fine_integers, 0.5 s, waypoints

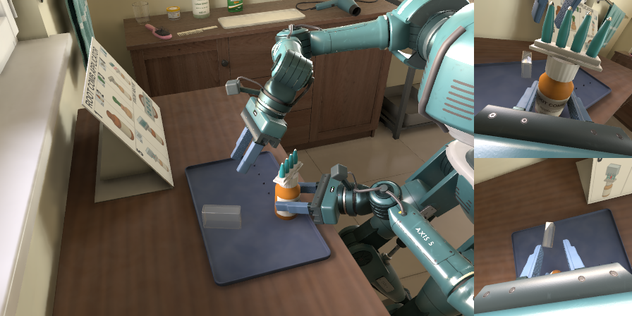R 533 -1 154, 51 9 -86, 12 -99 -3, 40. L 438 13 50, 84 -48 -25, -50 -87 0, 52. Base. Camera 608 638 637, -9 -80 -59, -99 14 -4
53300,-110,15380,-29615,-1644,-8180,3995,43831,1327,5015,21840,-5832,16920,5208,0,0,0

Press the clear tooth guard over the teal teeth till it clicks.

57406,3084,8197,-30952,3719,-6725,3995,43850,1440,4605,21959,-5865,16848,4712,-2,-1,0
